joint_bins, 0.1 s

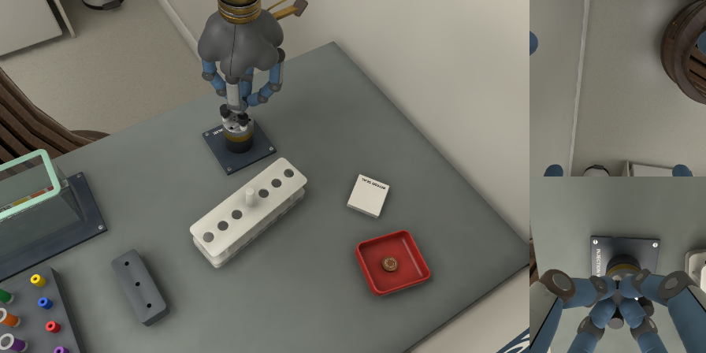R joints 32 120 -114 110 114 -59 163, 633 -103 120, 0 0 -100, -14 -99 0, 13, tips 0 -16 178, 16 0 178, 0 16 178, -16 0 178. L joints -103 -66 103 136 82 -116 144, 467 357 109, 0 0 -100, 0 -100 0, 195, tips 0 110 179, 110 0 179, 0 -110 179, -110 0 179. Torso joints 263. Base. Camera 688 -595 688, -1 50 -86, 100 6 2

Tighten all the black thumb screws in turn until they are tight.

130 126 132 128 126 124 128 10 128 126 129 130 128 129 128 131 129 126 128 128 128 128 128 128 128 128 128 255 128 128 128 128 128 128 128 128 128 128 128 128 128 128 128 128
